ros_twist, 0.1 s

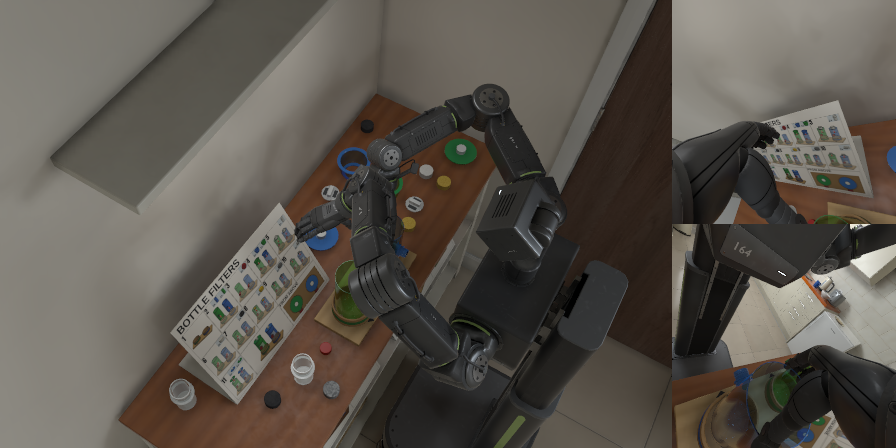R 394 -80 214, -1 1 -100, -55 84 1, 81, tips 13 -11 103, 17 88 105, 3 87 106, -11 84 103, -23 81 89. L 482 78 347, 0 0 -100, -79 -61 0, 81, tips 13 20 97, 18 -99 98, 3 -100 99, -10 -100 96, -23 -97 79. Base. Camera 25 772 1704, 28 -45 -85, -85 -53 0

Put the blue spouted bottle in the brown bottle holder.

right_twist: {linear: {x: 0.002, y: -0.001, z: -0.035}, angular: {x: 0.00, y: 0.00, z: 0.00}}
right_gripper: {position: 0.072}
right_thumb: {thumb_x: 0.000, thumb_y: 0.000, thumb_z: 0.000}
right_index: {index_x: 0.000, index_y: 0.000, index_z: 0.000}
right_middle: {middle_x: 0.000, middle_y: 0.000, middle_z: 0.000}
right_ring: {ring_x: 0.000, ring_y: 0.000, ring_z: 0.000}
right_little: {little_x: 0.000, little_y: 0.000, little_z: 0.000}
left_twist: {linear: {x: 0.000, y: 0.000, z: 0.000}, angular: {x: 0.00, y: 0.00, z: 0.00}}
left_gripper: {position: 0.081}
left_thumb: {thumb_x: 0.000, thumb_y: 0.000, thumb_z: 0.000}
left_index: {index_x: 0.000, index_y: 0.000, index_z: 0.000}
left_middle: {middle_x: 0.000, middle_y: 0.000, middle_z: 0.000}
left_ring: {ring_x: 0.000, ring_y: 0.000, ring_z: 0.000}
left_little: {little_x: 0.000, little_y: 0.000, little_z: 0.000}
cmd_vel: {linear: {x: 0.000, y: 0.000}, angular: {z: 0.00}}
